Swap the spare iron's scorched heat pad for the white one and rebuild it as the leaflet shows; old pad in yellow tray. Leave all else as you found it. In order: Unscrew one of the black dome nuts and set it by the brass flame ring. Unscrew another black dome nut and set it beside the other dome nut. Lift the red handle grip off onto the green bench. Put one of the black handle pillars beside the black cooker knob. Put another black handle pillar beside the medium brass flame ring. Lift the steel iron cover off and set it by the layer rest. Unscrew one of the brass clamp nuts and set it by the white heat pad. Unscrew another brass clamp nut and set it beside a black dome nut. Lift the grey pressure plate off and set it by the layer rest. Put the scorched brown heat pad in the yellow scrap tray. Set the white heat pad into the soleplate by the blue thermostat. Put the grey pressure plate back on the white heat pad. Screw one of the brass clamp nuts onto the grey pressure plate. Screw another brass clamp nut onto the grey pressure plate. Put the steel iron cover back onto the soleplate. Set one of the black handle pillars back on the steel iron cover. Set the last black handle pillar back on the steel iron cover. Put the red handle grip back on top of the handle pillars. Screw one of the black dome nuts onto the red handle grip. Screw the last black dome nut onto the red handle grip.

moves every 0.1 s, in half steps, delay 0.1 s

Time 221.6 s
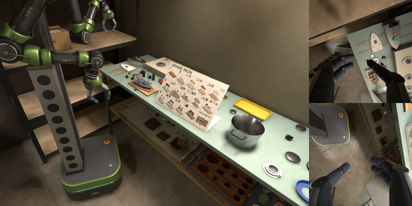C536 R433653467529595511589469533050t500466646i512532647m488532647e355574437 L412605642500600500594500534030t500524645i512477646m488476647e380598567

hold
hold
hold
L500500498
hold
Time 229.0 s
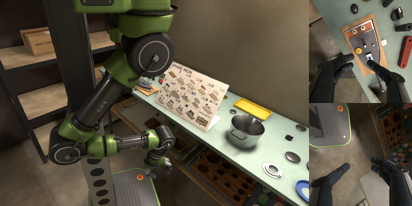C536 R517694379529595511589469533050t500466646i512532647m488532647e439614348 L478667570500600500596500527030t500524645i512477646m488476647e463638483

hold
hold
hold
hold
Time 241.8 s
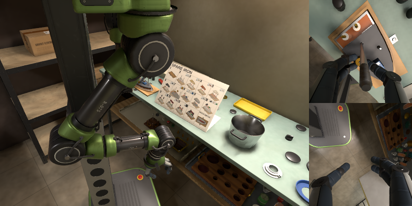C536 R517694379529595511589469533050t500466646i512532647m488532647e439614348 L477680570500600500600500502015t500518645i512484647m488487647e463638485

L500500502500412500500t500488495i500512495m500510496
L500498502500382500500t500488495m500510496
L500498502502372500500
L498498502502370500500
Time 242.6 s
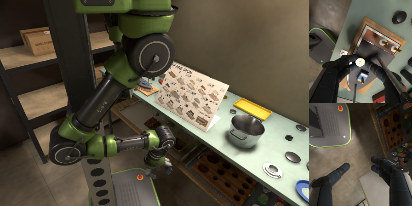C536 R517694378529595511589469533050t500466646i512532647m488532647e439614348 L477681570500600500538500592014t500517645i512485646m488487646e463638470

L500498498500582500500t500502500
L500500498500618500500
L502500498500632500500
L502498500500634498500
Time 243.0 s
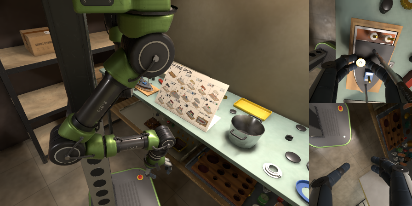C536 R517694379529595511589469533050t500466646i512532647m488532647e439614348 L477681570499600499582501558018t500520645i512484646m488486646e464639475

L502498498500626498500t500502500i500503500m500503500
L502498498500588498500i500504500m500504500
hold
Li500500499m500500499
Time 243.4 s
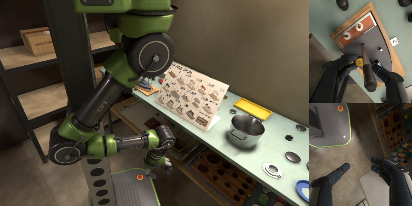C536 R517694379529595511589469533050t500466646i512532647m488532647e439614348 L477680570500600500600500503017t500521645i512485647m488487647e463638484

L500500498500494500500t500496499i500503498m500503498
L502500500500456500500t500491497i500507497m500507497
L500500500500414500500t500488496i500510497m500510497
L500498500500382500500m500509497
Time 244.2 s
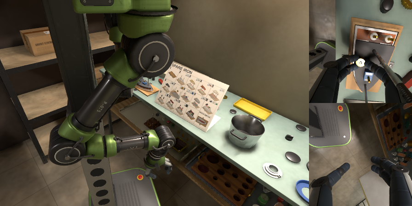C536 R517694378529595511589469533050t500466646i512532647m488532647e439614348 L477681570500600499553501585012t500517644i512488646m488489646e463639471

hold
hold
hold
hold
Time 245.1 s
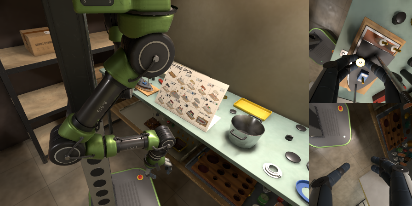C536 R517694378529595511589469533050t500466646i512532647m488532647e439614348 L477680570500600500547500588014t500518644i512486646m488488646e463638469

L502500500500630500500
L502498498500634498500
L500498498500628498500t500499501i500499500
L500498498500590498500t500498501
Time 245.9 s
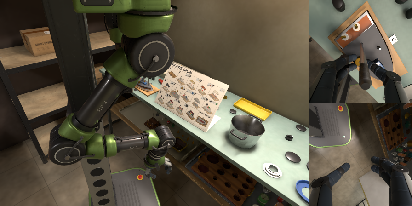C536 R517694379529595511589469533050t500466646i512532647m488532647e439614348 L477680570500600500600500503016t500518645i512484646m488486646e463638484

L500500500498412500500t500492496i500507498m500508497
L500500500500384500500t500496498i500503499m500505498
L500498500500372500500t500495498i500503499m500505498
L498498500502370500500t500494498m500506498
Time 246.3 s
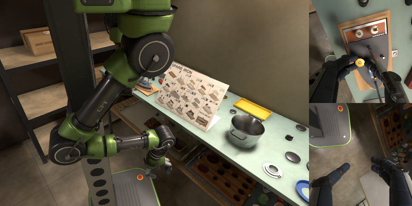C536 R517694379529595511589469533050t500466646i512532647m488532647e439614348 L477681570500600499581501559013t500517644i512486645m488487646e464639475

L498498500502376500500t500495498m500505498
L498498500502414500500t500498500i500501500m500501500
L500498500502462500500t500501500i500499500m500499500
L500498500502530500500t500502500i500498500m500498500
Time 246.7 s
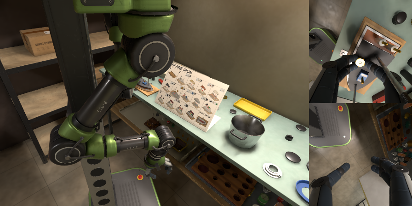C536 R517694378529595511589469533050t500466646i512532647m488532647e439614348 L477680570500600499537500593014t500517645i512486646m488486646e463638470

L500500498500584502500i500498500
L500500498500618500500m500499500
L502500498500630500500
L502498500500632498500
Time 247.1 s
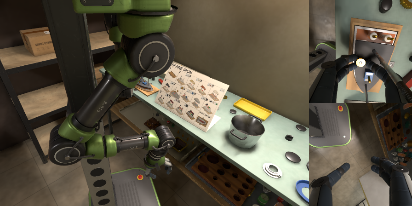C536 R517694379529595511589469533050t500466646i512532647m488532647e439614348 L477681570499600499582501557018t500520645i512484646m488485646e464639475

L502498500500626498500t500497501i500502501m500503501
L502498500500588498500i500503501m500504501
Lt500497501m500499500
Lt500498499i500502499m500502499
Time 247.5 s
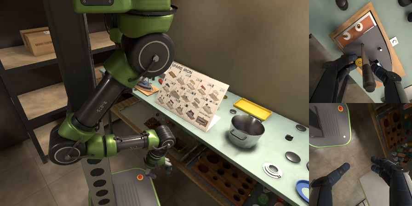C536 R517694379529595511589469533050t500466646i512532647m488532647e439614348 L477680570500600500600500503016t500518646i512484647m488486647e463638484

L500500500500494500500t500494497i500506497m500506497
L500500500500456500500t500491496i500508497m500509497
L500500500500412500500
L500498502500382500500m500509497
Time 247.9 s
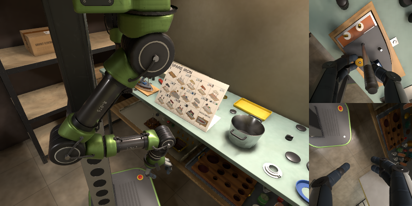C536 R517694379529595511589469533050t500466646i512532647m488532647e439614348 L477681570500600499597500524013t500517645i512486646m488487646e463639481

L498498502500372500500
L498498502502370500500m500507498
L498498502502376500500t500494498i500505498m500505498
L498498500502412500500t500498499i500501499m500502499
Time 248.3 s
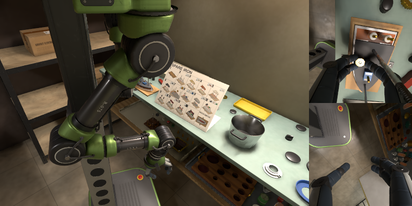C536 R517694378529595511589469533050t500466646i512532647m488532647e439614348 L477681570500600499553501585013t500517645i512486646m488488646e463639471

L498498500502462500500t500501500i500499500m500499500
L500498500502530500500t500502500i500497500m500498500
L502500498500584500500t500502500i500497501m500498500
L502500498500618500500i500497500
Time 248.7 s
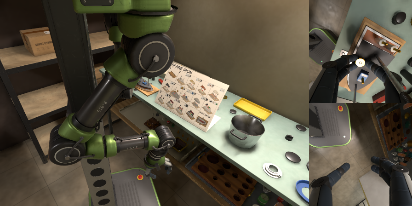C536 R517694378529595511589469533050t500466646i512532647m488532647e439614348 L477680570500600499554501584018t500519645i512484646m488485647e463638471

L502500498500630500500
L502498500500634498500
L502498500500626498500t500497501i500504501m500504500
L500498500500588498500i500504501m500505500
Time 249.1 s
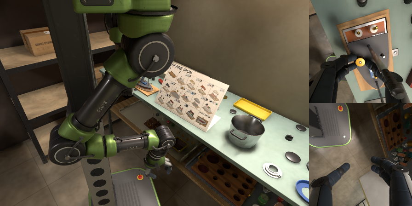C536 R517694379529595511589469533050t500466646i512532647m488532647e439614348 L477681570499600500595501530019t500520645i512483646m488485647e464639478

Lt500496500m500501500
Lt500499499i500502499m500502499
L502500500500494500500t500494498i500505498m500505498
L502500500500456500500t500489495i500509496m500509496
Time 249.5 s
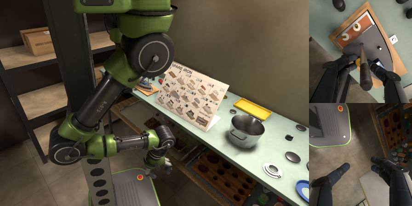C536 R517694379529595511589469533050t500466646i512532647m488532647e439614348 L477681570500600500600500503015t500518645i512484647m488486647e463638484

L500500500500414500500t500486494i500512495m500512495
L500498500500382500500
L498498502500372500500t500488495m500511496
L498498502502370500500
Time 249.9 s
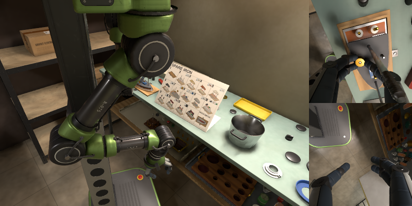C536 R517694379529595511589469533050t500466646i512532647m488532647e439614348 L477681570500600499581501559013t500516645i512485646m488488646e464639475

L498498502502376500500t500491496i500508497m500508497
L498498500504412500500t500497499i500503499m500503499
L500498500502460500500t500501500i500499500m500499500
L500498500500530500500t500502500i500497500m500498500
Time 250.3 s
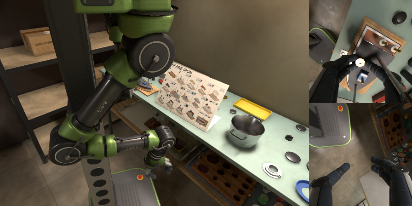C536 R517694378529595511589469533050t500466646i512532647m488532647e439614348 L477681570500600500537500593015t500518645i512485646m488487646e463638469

L500498500500584500500m500498500
L500500498500618500500
L502500498500630498500
L502498498500634498500
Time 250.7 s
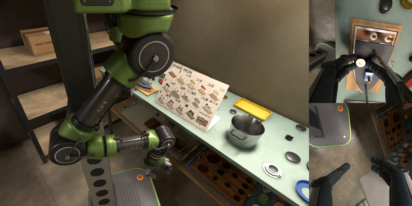C536 R517694379529595511589469533050t500466646i512532647m488532647e439614348 L477681570499600499582501557019t500520645i512483646m488485646e464639475

L502498498500626498500t500502500i500503500m500504500
L500498500500588498500t500502501i500504500
Lm500505500
Li500505500m500499500
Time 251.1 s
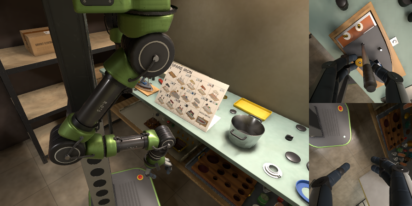C536 R517694379529595511589469533050t500466646i512532647m488532647e439614348 L477681570500600500600500503017t500520645i512485646m488487647e463638484

L502500498500494500500i500505500m500499500
L502500500500456500500t500498499i500501499m500502499
L502500500500414502500t500493498i500505498m500507498
L500500500500382500500t500488496i500508496m500512496
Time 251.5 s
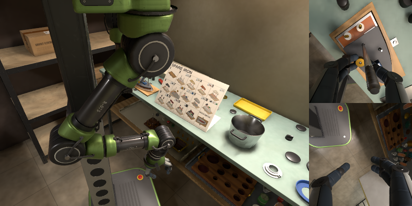C536 R517694379529595511589469533050t500466646i512532647m488532647e439614348 L477681570500600499597501524015t500519645i512487646m488487647e463639481

L502498498500370500500t500488495i500509496m500513495
L500498500502368500500i500509496
L500498500502376500500t500489496
L500496502504412500500i500508497
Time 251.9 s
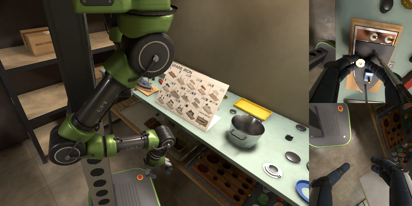C536 R517694379529595511589469533050t500466646i512532647m488532647e439614348 L477681570500600498554502584012t500517644i512489645m488489646e463639471

L502496502504452500500
L502496502504484500500
hold
hold
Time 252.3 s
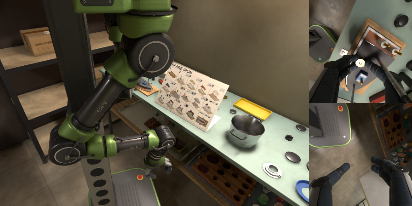C536 R517694378529595511589469533050t500466646i512532647m488532647e439614348 L477681570500600500535500594012t500517644i512488646m488488646e463638469

hold
Lt500495498i500504498m500506498
L500498500500506500500t500501500i500501500m500501500
L502498500500544500500t500502500i500499500m500499500
L502498500500586500500t500502500i500498500m500498500
L502498500500618500500
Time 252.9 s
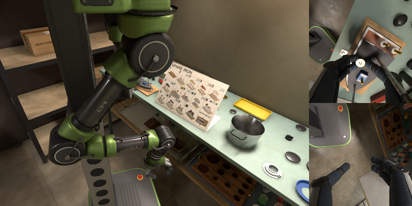C536 R517694378529595511589469533050t500466646i512532647m488532647e439614348 L477681570500600500541501591014t500519644i512487646m488488647e463638470

L502500500500630500500
L502500500500634498500
L502500498500626498500t500499501i500499500
L500498498500588498500t500498501m500501500
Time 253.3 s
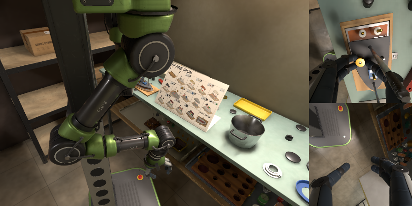C536 R517694379529595511589469533050t500466646i512532647m488532647e439614348 L477681570499600500595501530017t500520644i512484646m488486647e463639481

hold
Lt500496501
L500500500498494500500t500496500
L500500500498456500500t500496498i500503499m500505498
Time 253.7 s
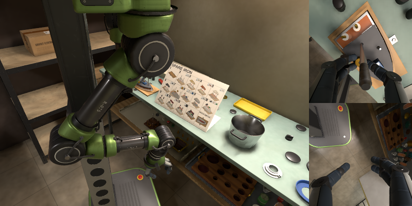C536 R517694379529595511589469533050t500466646i512532647m488532647e439614348 L477680570500600501600500502017t500518645i512483646m488486647e463638484

L500500500498414500500t500492496i500507498m500509497
L498500500500384500500t500490495i500509497m500511496
L498498500502372500500t500492497i500505498m500508497
L498498500502370500500m500508497
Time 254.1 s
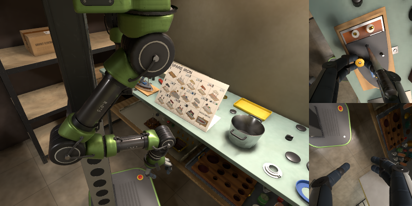C536 R517694379529595511589469533050t500466646i512532647m488532647e439614348 L477681570500600499586501550012t500516644i512486646m488488646e464639475

L498498500502376500500t500493498i500504499m500506498
L498498500502412500500t500497499i500501500m500502499
L500498500502460500500t500501500i500499500m500499500
L500498500502528500500t500502500i500498500m500498500
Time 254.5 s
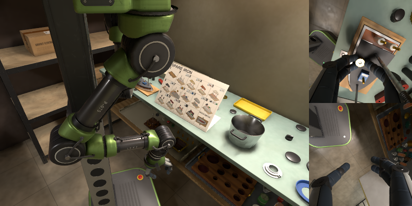C536 R517694378529595511589469533050t500466646i512532647m488532647e439614348 L477681570500600499538500593013t500517645i512486646m488487647e463638469

L500500498500584502500t500502500i500497500m500498500
L500500498500618500500i500498500
L502500498500632500500i500499500
L502498500500634498500
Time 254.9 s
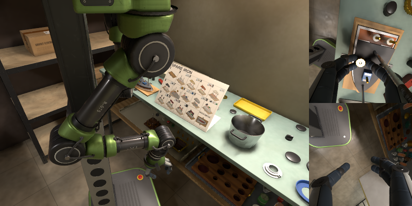C536 R517694378529595511589469533050t500466646i512532647m488532647e439614348 L477681570499600499576501565018t500520645i512483646m488485647e464639475

L502498500500626498500t500497500i500502501m500504500
L500498500500588498500t500496501i500503501m500505500
Lm500501500
Lt500500499i500501500m500502499
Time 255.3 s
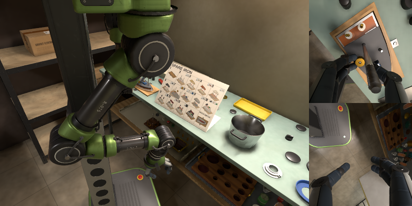C536 R517694379529595511589469533050t500466646i512532647m488532647e439614348 L477680570500600500600500504016t500518646i512484647m488487647e463638484

L500500500500494500500t500495498i500505498m500505498
L500500500500454500500t500490495i500508496m500509496
L500500502500412500500t500491496i500507497m500508497
L500498502500382500500t500491496m500508497
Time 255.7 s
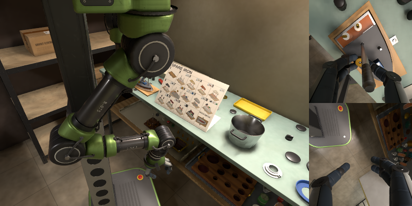C536 R517694379529595511589469533050t500466646i512532647m488532647e439614348 L477681570500600500599500516013t500517645i512486646m488488646e463639481

L500498502500372500500t500490497i500507498
L498498502502370500500t500491497i500506498
L498498502502378500500t500493498i500505499m500505499
L498498500502414500500t500498499i500501499m500502499
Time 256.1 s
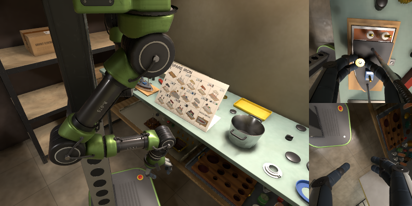C536 R517694378529595511589469533050t500466646i512532647m488532647e439614348 L477681570500600499560501580013t500517645i512486646m488488646e463639471

L498498500502462500500t500501500i500499500m500499500
L500498498500528500500t500502500i500497500m500498500
L500500498500582500500t500502500
L502500498500618500500
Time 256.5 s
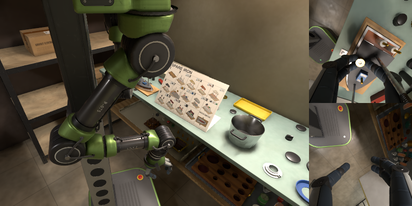C536 R517694378529595511589469533050t500466646i512532647m488532647e439614348 L477680570500600499547501588017t500519645i512485646m488486647e463639471

L502500498502630500500
L502498500502634498500
L502498500500626498500t500497501i500503501m500504500
L500498500500588498500i500504501m500505500
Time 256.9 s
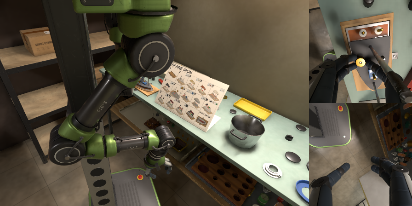C536 R517694379529595511589469533050t500466646i512532647m488532647e439614348 L477681570499600500595501531018t500520645i512483646m488486647e463639481

Lt500496500i500504500m500501500
L500500500500514500500t500499499i500502499m500502499
L502500500498494500500t500494498i500505498m500505498
L502500500498456500500t500489495i500509496m500510496
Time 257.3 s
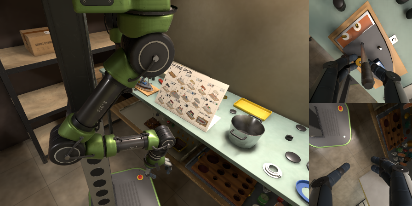C536 R517694379529595511589469533050t500466646i512532647m488532647e439614348 L477680570500600500600500502015t500518646i512484647m488487647e463638484

L500500502500414500500t500491497m500509497
L500498502500382502500t500491497
L500498502502372500500t500491497m500509497
L498498502502368500500t500490496i500509497
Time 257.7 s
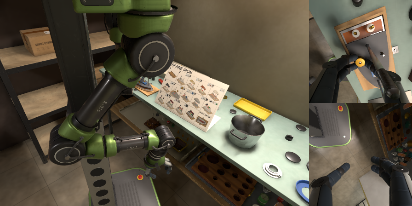C536 R517694378529595511589469533050t500466646i512532647m488532647e439614348 L477681570499600499586501551013t500517645i512485646m488488647e464639475

L498498502502376500500t500492497i500507498m500507497
L498498502502412500500t500497499i500502499m500502499
L498498502502462500500t500501500i500499500m500499500
L498498500502530500500t500502500i500498500m500498500
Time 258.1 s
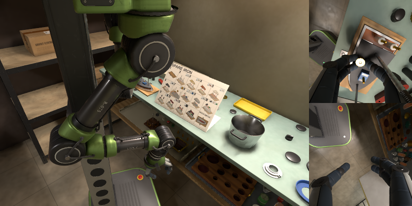C536 R517694378529595511589469533050t500466646i512532647m488532647e439614348 L477681570500600499538501593014t500517645i512485647m488487647e463638469

L500500498500584500500t500503500i500497500m500498500
L500500498500618500500
L502500500500632500500
L502498500500634498500m500497500
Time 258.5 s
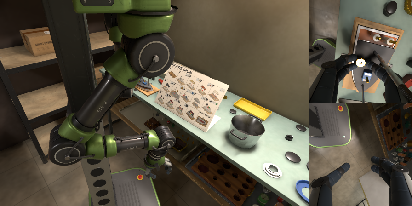C536 R517694379529595511589469533050t500466646i512532647m488532647e439614348 L477681570499600499576501566020t500520645i512482647m488485647e464639475

L502498498500626498500t500497500i500504500m500505500
L502498498500588498500t500496501i500505500
Li500505500
Lt500496500i500505500m500501499
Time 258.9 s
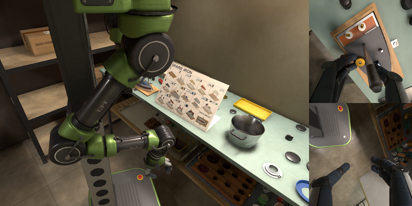C536 R517694379529595511589469533050t500466646i512532647m488532647e439614348 L477680570500600500600500505015t500518646i512484647m488487647e463638484

L500500500500494500500t500498499i500502499m500503499
L500500500500456500500t500494497i500505497m500506497
L500500500500414500500t500489495i500509496m500511496
L500500500500382500500t500490496i500508497m500510496
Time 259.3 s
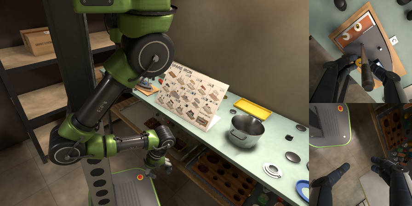C536 R517694379529595511589469533050t500466646i512532647m488532647e439614348 L477681570500600500599500516013t500517645i512486646m488488647e463639481

L500498502500372500500i500507498m500509497
L498498500502370500500
L498498502502376500500t500489496i500508497m500509496
L498498502504412500500t500491497i500506498m500508497
